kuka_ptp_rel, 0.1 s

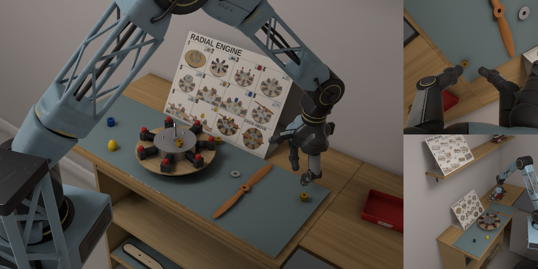R joints 53 35 3 101 3 45 -88, 496 -514 1010, 5 5 -100, 82 57 7, 32, tips 0 -29 176, 30 125 157, 0 27 178, -30 125 157. Torso joints 560. Base. Camera -526 -553 1844, 77 24 -59, 31 -95 1

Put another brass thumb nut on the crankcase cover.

PTP_REL {A1 0.38, A2 0.94, A3 0.26, A4 -0.36, A5 -0.22, A6 -0.42, A7 -1.27}
GRIP(31.9)
